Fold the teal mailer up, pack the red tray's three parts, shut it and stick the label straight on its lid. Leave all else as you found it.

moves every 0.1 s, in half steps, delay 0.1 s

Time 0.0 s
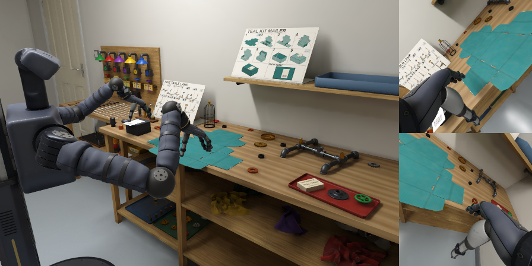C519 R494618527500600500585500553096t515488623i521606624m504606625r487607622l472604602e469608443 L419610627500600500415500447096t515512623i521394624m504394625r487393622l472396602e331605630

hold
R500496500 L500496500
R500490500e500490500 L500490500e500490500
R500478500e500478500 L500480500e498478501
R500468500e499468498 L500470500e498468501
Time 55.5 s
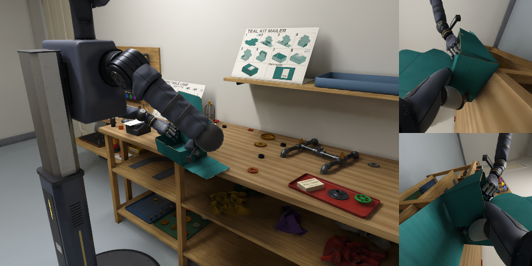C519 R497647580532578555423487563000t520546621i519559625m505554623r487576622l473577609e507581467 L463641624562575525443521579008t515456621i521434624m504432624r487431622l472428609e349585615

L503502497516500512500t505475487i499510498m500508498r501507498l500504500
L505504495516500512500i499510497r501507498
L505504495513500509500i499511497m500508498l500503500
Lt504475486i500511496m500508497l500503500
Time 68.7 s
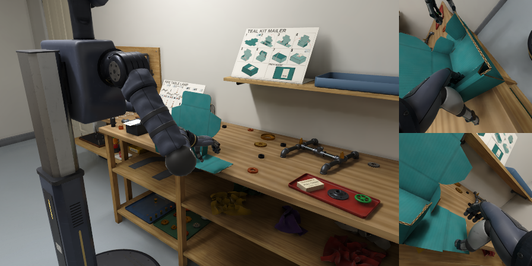C519 R510634555529592526573461556060t515509625i521586626m504583625r487581621l473577609e486593448 L459646621507596528418489556096t514511623i520399626m504400625r488398621l472402606e361581620

R508484521493464496500t500510500i500489500m500489500r500495500l500497500
R507484519491464496500t500509500i500490500m500495500r500495500 Lr500502500
R505484519490464494500t500503500i500495500m500496500
R506484521490464494500t500504500i500496500
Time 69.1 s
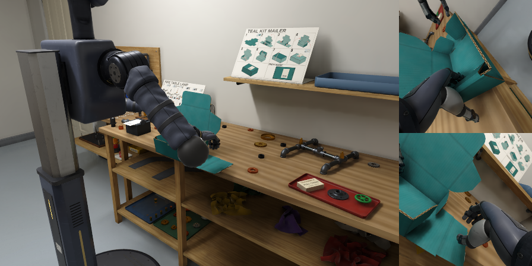C519 R510629558526593527554463575035t515522625i521572626m504571626r487572621l473573609e495585447 L459646621507596528418489556092t515507624i520399626m504401625r488399621l472402606e361581620

R506484521490464494500t501504499i500497499m500497499 Lt501498501
R508484521491464496500t500502500i500498500m500499500 Lt501499500i501499500m500499500
R506486521491464496500 Lt501500500
R505490524491464496500 Lt501496501r500502501
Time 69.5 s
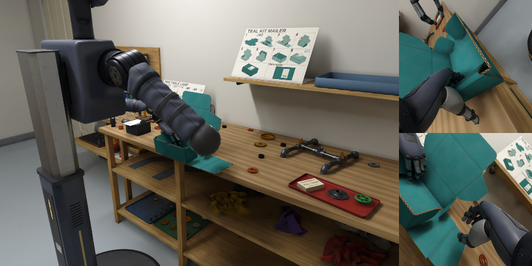C519 R510625562523593527530467589029t515525624i521569625m504569625r487570621l473572609e504576449 L459646621507596528418489556096t514510623i520398625m504400625r488398621l472402606e361581620

R501494525492462494500 Lt501495502i501502501m500501500
R499496527492464494500 Lt501495501
R497500528491464496500 Lt501497501r500501500
R498502530491464496500 Lt501497501
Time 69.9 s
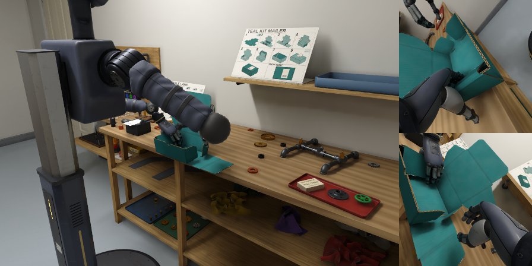C519 R509623567520594527504472596030t515524625i521569626m504569625r487570621l473572609e512569453 L459646621507596528418490556095t514509624i520397625m504401625r488398621l472402606e361581620

R498502530490464494500 Lm500499500
R496502530490464494500 Lt501499500i501501500
R494502531491464496500
R494504531491464496500e533450557 Lt501500500
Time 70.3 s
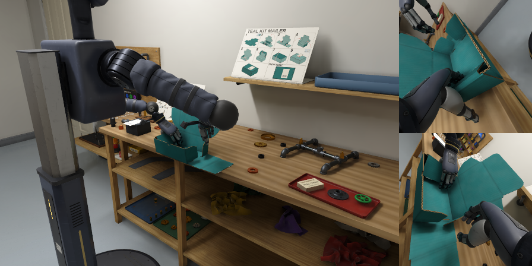C519 R507623573518595525477479595030t515524625i521569626m504569625r487570621l473572609e519561462 L460646621508596528418490556093t514507624i520398625m504400625r488398621l472402606e361581620

R496504530490464494500 Lt501501500i501499500
R496502532490464494500 Lt501502500m500499500
R496506530490464494500 Li501498500
R497512528493466496500 Lt501500500
